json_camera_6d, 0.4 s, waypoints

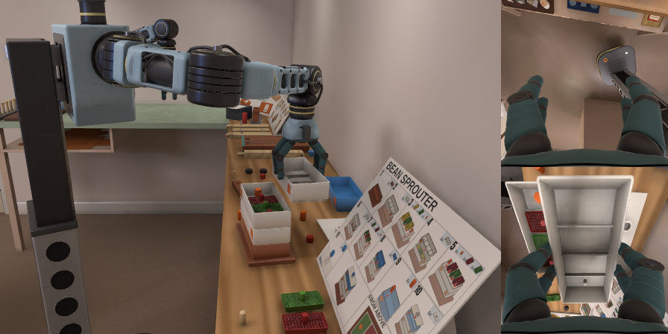R 118 9 1024, -1 95 33, 98 -5 18, 84, tips 19 -49 131, 19 51 132, -19 51 131, -19 -49 131. L -293 -268 1512, -1 94 33, 16 33 -93, 112, tips 19 66 131, 19 -66 131, -19 -66 131, -19 66 131. Base. Camera 543, 1 -95 -32
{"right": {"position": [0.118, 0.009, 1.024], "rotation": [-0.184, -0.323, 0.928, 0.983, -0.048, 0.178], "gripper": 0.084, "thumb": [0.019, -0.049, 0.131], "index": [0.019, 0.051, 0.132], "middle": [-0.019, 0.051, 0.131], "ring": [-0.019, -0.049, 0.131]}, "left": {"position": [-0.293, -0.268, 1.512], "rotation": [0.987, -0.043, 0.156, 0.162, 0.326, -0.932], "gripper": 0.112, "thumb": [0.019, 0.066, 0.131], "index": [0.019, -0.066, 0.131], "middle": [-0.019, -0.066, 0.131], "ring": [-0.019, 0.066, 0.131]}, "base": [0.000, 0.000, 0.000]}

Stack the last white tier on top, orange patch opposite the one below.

{"right": {"position": [0.076, 0.013, 1.024], "rotation": [-0.184, -0.324, 0.928, 0.983, -0.048, 0.178], "gripper": 0.069, "thumb": [0.019, -0.032, 0.131], "index": [0.019, 0.024, 0.131], "middle": [-0.019, 0.022, 0.130], "ring": [-0.019, -0.022, 0.130]}, "left": {"position": [-0.294, -0.268, 1.512], "rotation": [0.987, -0.042, 0.156, 0.162, 0.325, -0.932], "gripper": 0.112, "thumb": [0.019, 0.066, 0.131], "index": [0.019, -0.066, 0.131], "middle": [-0.019, -0.066, 0.131], "ring": [-0.019, 0.066, 0.131]}, "base": [0.000, 0.000, 0.000]}
